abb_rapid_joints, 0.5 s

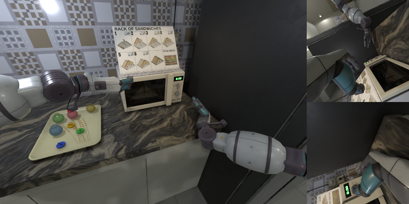R joints 86 54 -84 102 -40 -57 -108, 876 -284 129, 77 34 54, 62 -57 -54, 30, tips 21 23 153, 22 92 155, 8 54 93. L joints 116 65 -88 118 75 -9 -68, 786 140 298, 96 -22 -17, 22 98 0, 56, tips 22 -20 153, 30 -96 155, 6 -96 154. Torso joints 439. Base. Head -1 32. Camera 224 -2 526, 85 -2 -53, -2 -100 0
T_ROB_R: MoveAbsJ [85.5,54.0,-84.2,101.6,-40.2,-57.4,-108.1], vmax, fine, tool0;
T_ROB_R: g_MoveTo 29.5;
T_ROB_R: Set_thumb [21.1,23.4,153.0];
T_ROB_R: Set_index [21.6,92.5,154.9];
T_ROB_R: Set_middle [8.5,54.1,92.5];
T_ROB_L: MoveAbsJ [116.4,65.0,-88.2,117.6,74.8,-9.2,-68.4], vmax, fine, tool0;
T_ROB_L: g_MoveTo 55.5;
T_ROB_L: Set_thumb [21.7,-20.2,153.2];
T_ROB_L: Set_index [30.0,-96.3,154.7];
T_ROB_L: Set_middle [5.8,-96.1,154.3];
Set_torso [438.8];
Set_base [0.0,0.0,0.0];
Set_head [-1.4,31.9];

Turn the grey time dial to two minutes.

T_ROB_R: MoveAbsJ [91.2,42.8,-87.2,92.2,-23.1,-66.2,-134.7], vmax, fine, tool0;
T_ROB_R: Set_thumb [21.2,23.6,153.1];
T_ROB_R: Set_index [21.5,92.2,154.9];
T_ROB_R: Set_middle [8.4,54.0,92.5];
T_ROB_L: MoveAbsJ [116.4,65.1,-88.5,117.5,77.0,-8.9,-70.5], vmax, fine, tool0;
T_ROB_L: g_MoveTo 55.9;
T_ROB_L: Set_thumb [21.8,-20.2,153.2];
T_ROB_L: Set_index [30.0,-96.6,154.6];
T_ROB_L: Set_middle [5.7,-96.1,154.0];
Set_torso [441.2];
Set_base [0.1,0.0,0.0];
Set_head [-1.5,31.9];
